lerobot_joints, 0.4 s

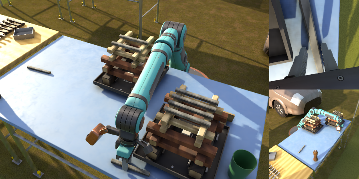R joints -2 32 66 0 70 89, 1013 36 19, 19 1 -98, 98 5 19, 29. Base. Camera 1428 260 849, -67 -30 -68, -41 91 -1
{"j1.pos": -2.1, "j2.pos": 32.4, "j3.pos": 66.0, "j4.pos": 0.2, "j5.pos": 70.1, "j6.pos": 88.9, "grip.pos": 27, "forward.pos": 0.0, "left.pos": 0.0, "turn_left.pos": 0.0}

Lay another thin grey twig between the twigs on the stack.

{"j1.pos": -2.1, "j2.pos": 32.4, "j3.pos": 66.0, "j4.pos": 0.3, "j5.pos": 70.1, "j6.pos": 88.3, "grip.pos": 9, "forward.pos": 0.0, "left.pos": 0.0, "turn_left.pos": 0.0}
